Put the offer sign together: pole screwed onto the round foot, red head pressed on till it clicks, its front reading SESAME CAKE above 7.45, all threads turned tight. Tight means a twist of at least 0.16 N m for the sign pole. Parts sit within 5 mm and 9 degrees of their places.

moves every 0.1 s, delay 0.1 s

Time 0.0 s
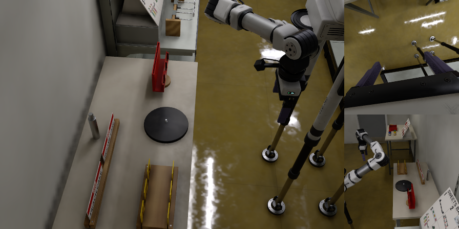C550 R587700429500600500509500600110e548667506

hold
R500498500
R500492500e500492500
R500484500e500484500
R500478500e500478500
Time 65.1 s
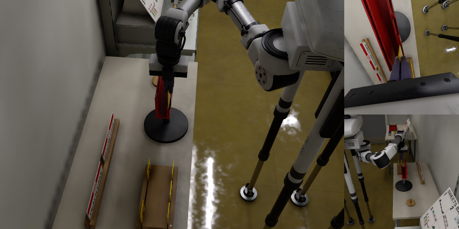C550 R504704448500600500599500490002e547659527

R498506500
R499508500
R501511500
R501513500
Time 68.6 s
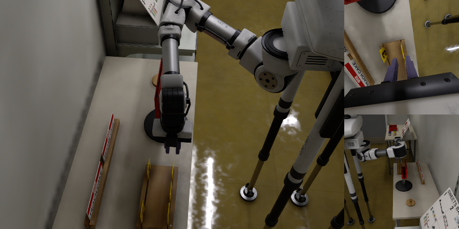C550 R507732407500600501600500491020e513659497

R501530497
R500518499
hold
R500501500
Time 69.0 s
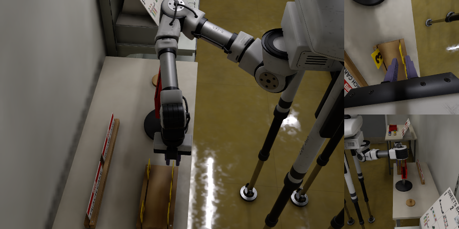C550 R507744406500600500600500490020e510665494

hold
hold
R500507500
R500515500500500501500
R500519499
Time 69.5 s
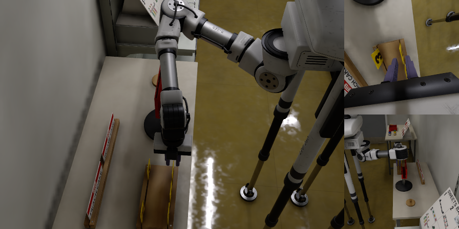C550 R507745406500600500600500490020e510666494

R500519499
R500517500
R500514500
R500508500
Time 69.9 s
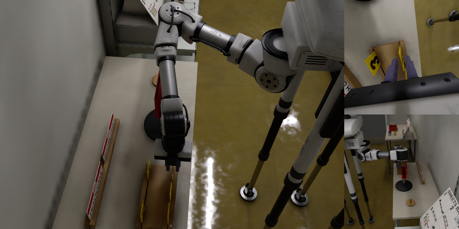C550 R507753406499600500600501490020e508670493

hold
hold
hold
R500500500500500500480
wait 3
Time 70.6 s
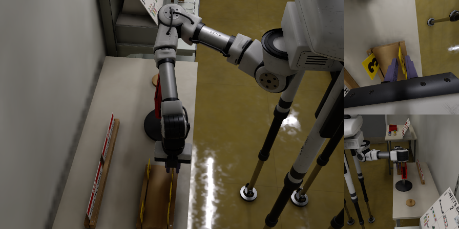C550 R507755406499600500600501490020e508671493

hold
hold
hold
hold
R500489500
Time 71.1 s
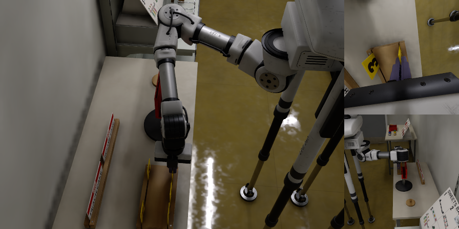C550 R507755406499600500600501490002e508671493

R500476500
R500463500
R499454501e508480507
R499447504
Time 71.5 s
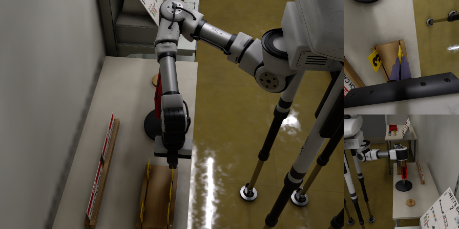C550 R507746406499600500600501490002e509666494

R499446508
R499446514
R499448520
R499452527500501500500
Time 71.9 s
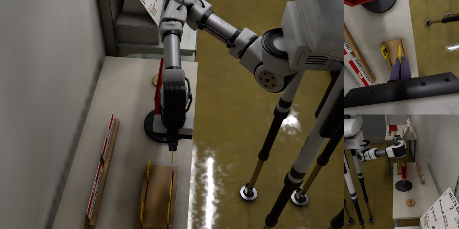C550 R507723409499600500600501490002e516656499

R498455533
R498460538
R499464542
R499467546
